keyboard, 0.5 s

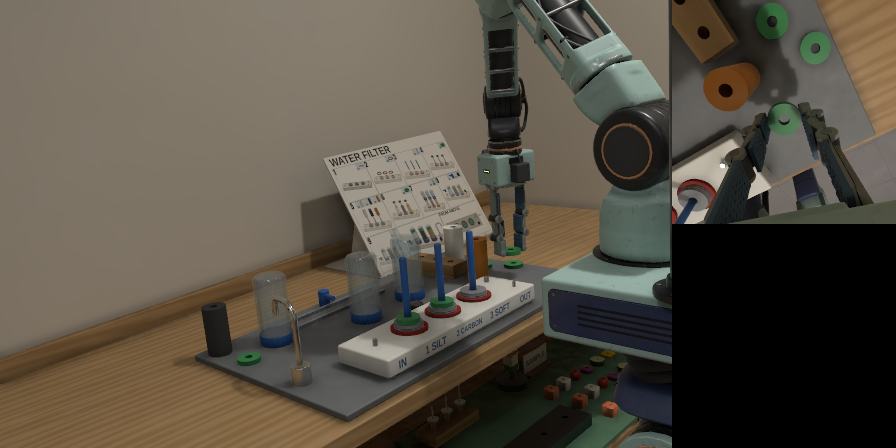R 305 404 1428, 0 100 1, 88 0 47, 38. Base. Camera 1353, -2 22 97, 99 11 0

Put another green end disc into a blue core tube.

> a51 r91 s82 x8
